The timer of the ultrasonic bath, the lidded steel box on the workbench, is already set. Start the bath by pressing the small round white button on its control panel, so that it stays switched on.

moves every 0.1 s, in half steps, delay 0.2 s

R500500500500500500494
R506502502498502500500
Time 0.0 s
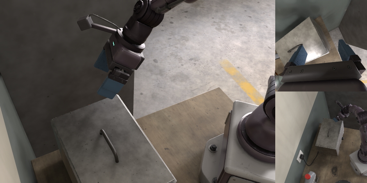C547 R484624375448583478482514597094e558535358

R516506506494506498484
R530514509486514496500
R544524513478522495485
R550530517474526495500
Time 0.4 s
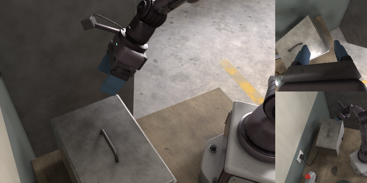C547 R486625376448583477485518597072e559534359

R550532515472528495486
R548534513472528495500
R546536511474528495487
R542536511474528495500
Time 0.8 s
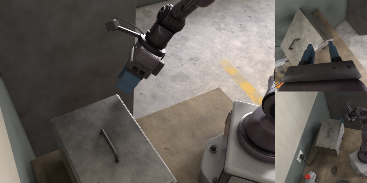C547 R497632379446579471505537593043e559535361

R538538509474528495486
R534542505474528495500
R530546503474528495484
R526550503472526495500
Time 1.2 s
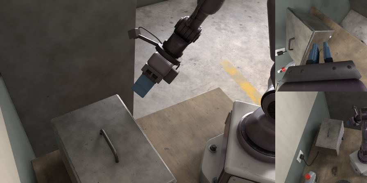C547 R506640381443575468526554580016e556537367

R522554501472526495500
R518560498472526493500
R512568496472524493500
R502574494474524495500
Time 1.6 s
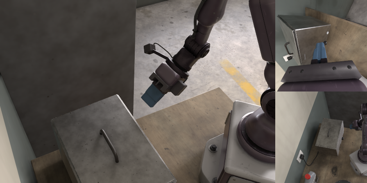C547 R511651381439571464543568560000e549543378

R494580490476522497500
R492572490482518498500
R490556490488512498500
R492534494494506498500
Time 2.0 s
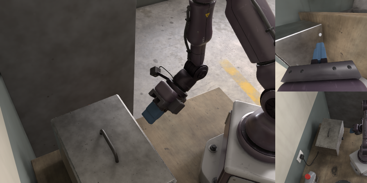C547 R511668380435565462554576537000e540559393

R494518498
R498506500500502500500
hold
hold
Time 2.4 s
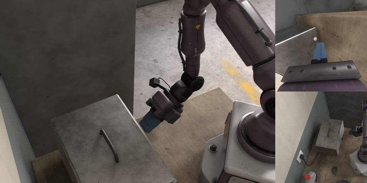C547 R509675379434564462556577532000e535568399

R498502498
R484514490
R468526483
R457526477
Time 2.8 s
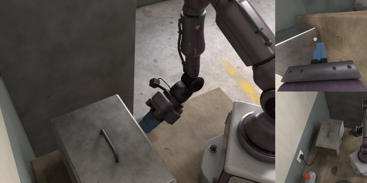C547 R509675378433564462556577532000e535569399

R455520477
R466510483
R480504488
R488502494
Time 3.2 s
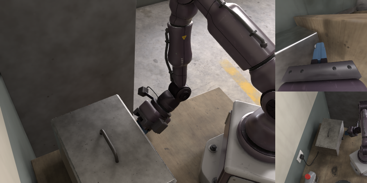C547 R500680374433564462556577532000e530574397

R492500496
R494500496
hold
hold
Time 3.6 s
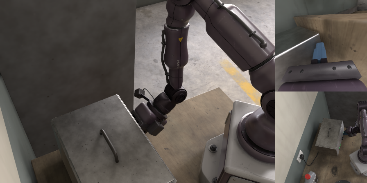C547 R498681373433565462556576532000e528574396

R506496504
R522490511500498500515
R545474525500500500500
R561458537500500500540
R565444536500500500540
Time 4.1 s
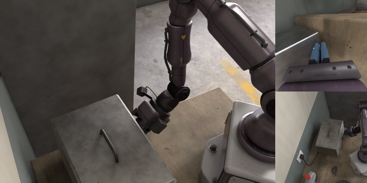C547 R501679374434565462556576532015e529573397

R559436533500500500540
R553428529500500500539
R549428527
R534446519
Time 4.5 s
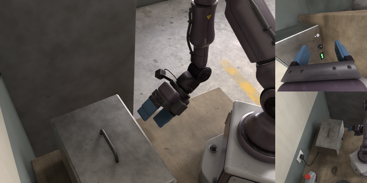C547 R515666382433565463556576532086e541562397

R520466512
R508484504
hold
R500500500
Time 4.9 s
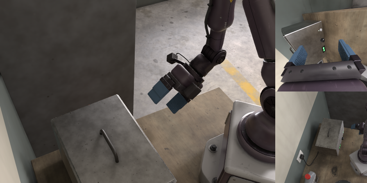C547 R521656386434565463556576532094e550551391

hold
hold
hold
hold
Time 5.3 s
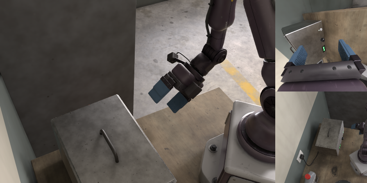C547 R521656386434565462556576532094e550550391

hold
hold
hold
hold
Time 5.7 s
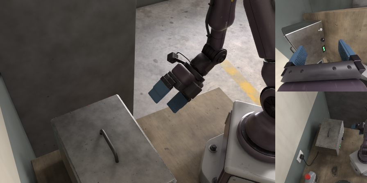C547 R521656386434565462556576532094e550550391

done
